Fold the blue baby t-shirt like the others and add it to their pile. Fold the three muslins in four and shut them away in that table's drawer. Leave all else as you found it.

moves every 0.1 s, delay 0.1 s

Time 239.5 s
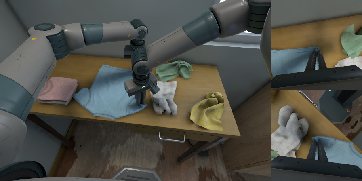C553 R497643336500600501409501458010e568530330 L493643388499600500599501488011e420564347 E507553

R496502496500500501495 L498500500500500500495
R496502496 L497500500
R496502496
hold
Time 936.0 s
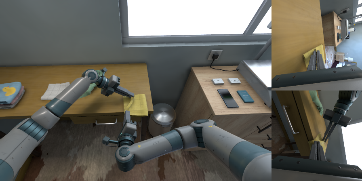C549 R480659347497533594539414532002e563633305 L487657374578562503562421503004e390623299 E497549

hold
hold
hold
L502497500501499500510
L501495500501499500520
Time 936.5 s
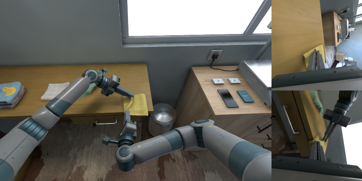C549 R480659347497533594539414532002e563633305 L487657374578562503562422503004e390622300 E497549

L499494500
L497494499500500500504
R501499499 L494494499
L491495498
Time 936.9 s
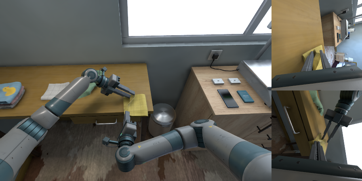C549 R480659346496534594539414533002e564633305 L487656374578562504562422502028e389622300 E497549

L487496498
L483497498
L478497498
L475496498
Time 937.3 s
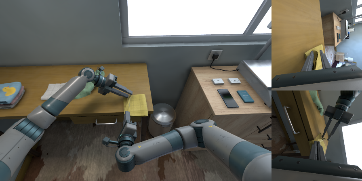C549 R480659346496534594539414533002e564633305 L483655374578562504562422503028e387621299 E497549

L472494498
R500499499500500500510 L471492497
L469489499500500505500
R500500499500500500510 L470485500499500510500
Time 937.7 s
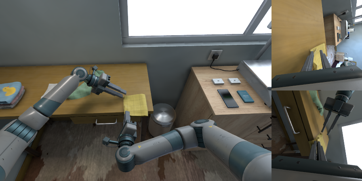C549 R480659346496534594539414533012e564633305 L473653374578562504562422503028e381620296 E497549

R501500498 L471482503499500515500
R501500497500500500504 L474481504499500518500
R502499494 L476481506499500520500
R501498490 L479481506499500520500
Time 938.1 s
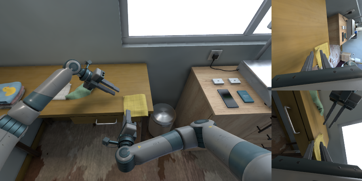C549 R480659346496534594539414533026e564633305 L463648375569573503573431503028e376612299 E497549

R502496486 L481482507499500520500
R501494482501500501504 L483483507499500519500
R502492480500502506500 L487485507499500517500
R503490479500504511500 L489487506499500516500
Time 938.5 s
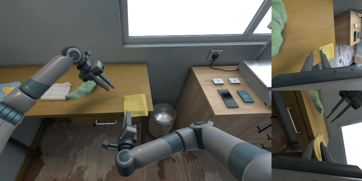C549 R480658342496534594539414533030e563634304 L456642377550586502586450504028e375602307 E497549

R503489482500505515500 L492490505499500513500
R503489486500506515500e502513482 L494492504500500509500
R502492491500504511500e502511485 L497495502500500505500
R501495495e501506491
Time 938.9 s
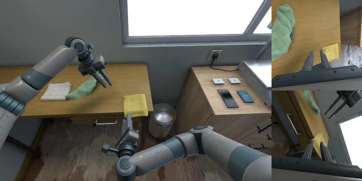C549 R480655336496534594553421531030e563638299 L452639379536593502593464505028e378595312 E497549

Re501502497
hold
hold
hold
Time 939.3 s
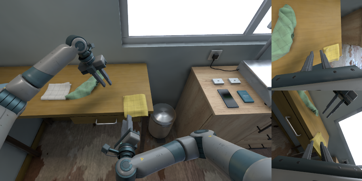C549 R481654335496533594557424530030e563640297 L452638380534594501594466505028e379595313 E497549

hold
R502499499 L502499499
L503499499
R502499499
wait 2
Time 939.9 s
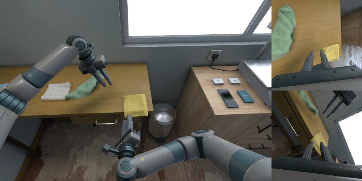C549 R481654335496533594557424530030e564640297 L453638380534594501594466505028e379595313 E497549

hold
B500502500
B500511500
B501523500
L497499499 B502536499
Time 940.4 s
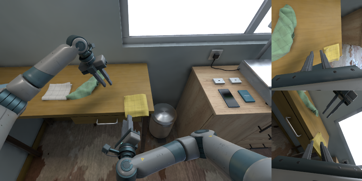C549 R480654335496533594558424530030e563640297 L452638380534594501594466505028e378595313 E497549

B502546499
B502554499
B502560500
B503562499
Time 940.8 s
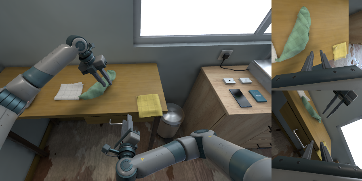C549 R481654335496533594557424530030e567640297 L452638380534594501594466505028e382595313 E497549

B503562499
B503559500
B502554500
B502545499
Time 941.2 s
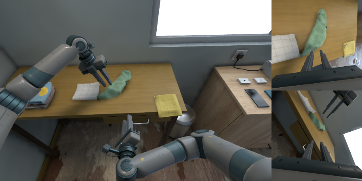C549 R481654335496533594557423530030e567640297 L453639380534594501594466505028e383595313 E497549

B501535499
B501523500
B500511500
hold
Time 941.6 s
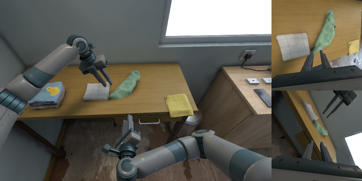C549 R482654335496533594557423529030e566640297 L454638380535594502594465504028e381595314 E497549

hold
hold
hold
hold
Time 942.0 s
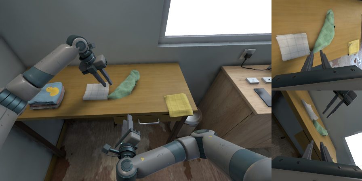C549 R481654335496533594557424530030e563640297 L452638380534594502594466504028e379595313 E497549

hold
hold
hold
R502499500500500501500e502502497 L499500499500500501504
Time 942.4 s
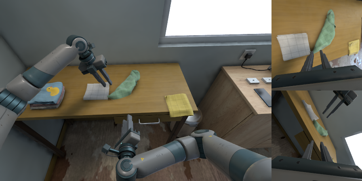C549 R481654335496533594557424530030e564640297 L453638380534594501594466505028e379595313 E497549

R502498501500501503500e504504493 L496501499500500502509
R503497502499502504500e505504493 L493502499500500503500
R503496503499502505500 L491502499500500503506
R504496505499502506500 L489503498500500504500
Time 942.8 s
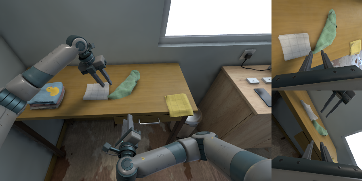C549 R481653335496534594560426529030e564641295 L451639380532595501595468505043e379594313 E497549

R505495506499502507500 L487505498500500505508
R507495507498503508500 L486506498500500506500
R508494508498503509500 L485506498500500507507
R508494509498503510500 L485506499500500507500
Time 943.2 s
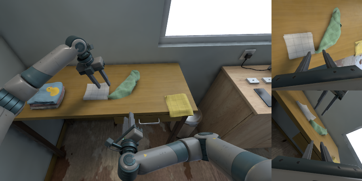C549 R483652338496535593567432529030e567641294 L446641379527596501596473505058e378594313 E497549

R508494510498504510500 L485507499500500507507
R508494510498504510500 L486508498499500506500
R509494511498504510500 L487508498499499506507
R509494511498504511500 L489508499500499506500
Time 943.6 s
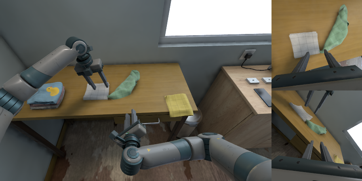C549 R486650341496538593576441527030e570641294 L441644379519598501598481505072e377593313 E497549

R510493511498505512500 L490508499500500506504
R511493511497507514500 L490508499500500506500
R512494512496508517500 L490509498500500505505
R513493513496509518500 L490509498500500505500
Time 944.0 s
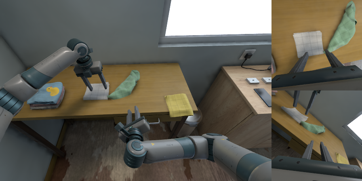C549 R489648346496540592585454524030e573640293 L437647379513599501599487505081e377593313 E497549

R514493514496509519500 L490510498500500505505
R514493514496510519500 L491510499500500505500
R515494514496510519500 L492511499500500504505
R514494515496510519500 L493510499500500504500
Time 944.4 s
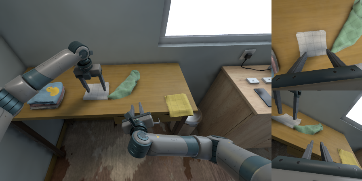C549 R493646351497544590596475516030e576641291 L434651379507600500600493505091e377593312 E497549

R514493516496509519500 L494509499500500504505
R513494516496509519500 L495508499500500505500
R513494516496510519500 L497508499500500505500
R512494516495511519500 L498508499
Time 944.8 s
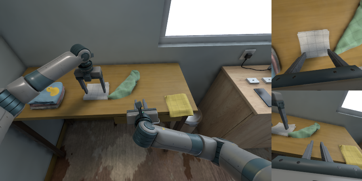C549 R498645356496548588600498505030e579642289 L432654379502600500600498505096e377594312 E497549

R511494517494512519500 L500507499
R510494517494512519500 L500506499
R510495517494512519500 L500505499
R509495517494512518500 L500504499
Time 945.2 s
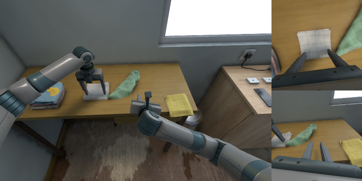C549 R501643362497553585597521491030e578642287 L431657379500600500600500505096e378595313 E497549

R508496516494512517500 L501503499
R507496515495510515500 L501503499
R506496513495509513500
R505496510496507510500 L500501499
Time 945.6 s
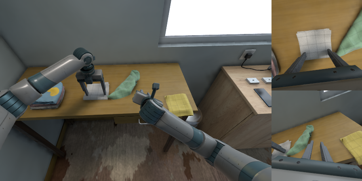C549 R504642368497559581589538476030e576643287 L431659379500600500600500505096e378596312 E497549

R503497508497506508500 L501501499
R502498508497506508500 L500502499
R501497509496508509500 L501503499
R500496511495509511500 L501504499
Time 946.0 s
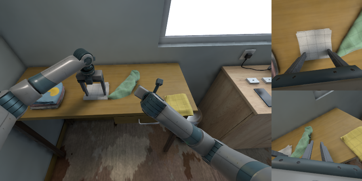C549 R505641372496562579583546468030e573644288 L431660379500600500600500505096e378596312 E497549

R500496512495510512500 L501504499
R500496512495510511500 L500504499
R499496511495509510500 L500503498
R499496510495508508500 L500502496
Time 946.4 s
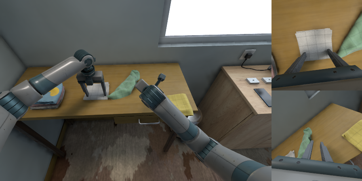C549 R505640376497566575571554455030e568644289 L431661379500600500600500505096e379597312 E497549

R498496509495507506500 L500501492
R497496511494507506500 L500501488
R495495513492508506500 L500501484
R494495516491510507500 L499501481
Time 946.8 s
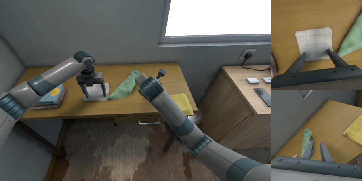C549 R504639380497571570562556446030e561643292 L431662377500600501600500505096e378598311 E497549

R491494518490511508500 L500501479499500500500
R490494519489511508500 L500501477
R489494518489511508500 L500501477
R488495518489511508500 L499501477e489501491
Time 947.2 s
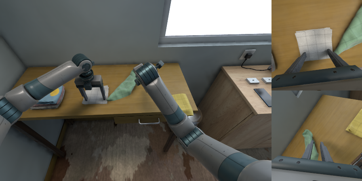C549 R501638386499579561550554432030e551639299 L431662370500600500600500505096e374599308 E497549

R487495518489512508500 L499501477
R487495517489512508500 L499501477
R486495517489512508500 L500501477
R485495517488512506500 L500501477
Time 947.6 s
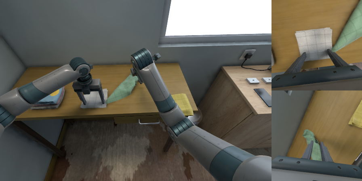C549 R496636393499586550534548419030e540632307 L431662363500600500600500505096e370599304 E497549

R484496517488511505500 L500501477
R482496517487511504500 L499501477
R480496516487511504500 L500501477
R479496515488511504500 L500501478
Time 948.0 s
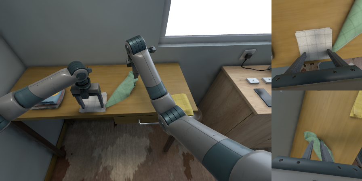C549 R490636399499593536520536409030e530622314 L430661356500600500600500505096e367600301 E497549

R480496513489510503500 L500501479
R483497511491509502500 L500501482
R487497508494507502500 L500501486
R492498504497504502500 L500501491
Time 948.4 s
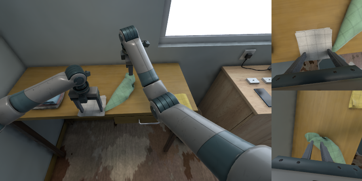C549 R484635404500597524508523403030e521610321 L430662350500600500600500505096e364601298 E497549

hold
hold
R501499499500500500500
hold
hold
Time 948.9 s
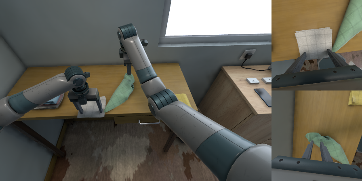C549 R482635405499598522505522402030e519606322 L430662349500600500600500505096e364601297 E497549

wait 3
L501500497
L501500495 B503500500
L501500493 B506500500
L501500491 B508500500
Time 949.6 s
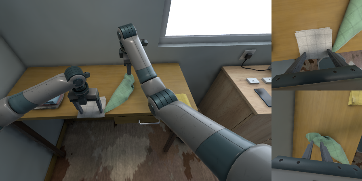C549 R482635405499598522505522403030e519606323 L430662348500600500600500505096e363601297 E497549

L502500488 B510500501
L502500485 B512500501
L502500483 B513500500
L502500482 B514500500
